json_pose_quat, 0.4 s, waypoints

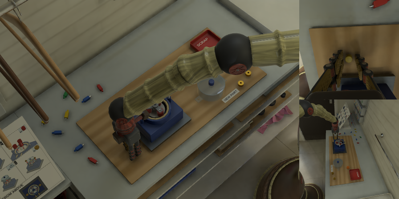R 602 519 31, -1 -1 -100, 99 -17 -1, 30. Camera -20 1000 1563, 39 -38 -84, -76 -64 -7
{"arm": {"position": [0.602, 0.519, 0.031], "rotation": [0.000, -0.764, -0.645, 0.005], "gripper": 0.030}}

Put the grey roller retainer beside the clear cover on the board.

{"arm": {"position": [0.604, 0.493, 0.144], "gripper": 0.033}}
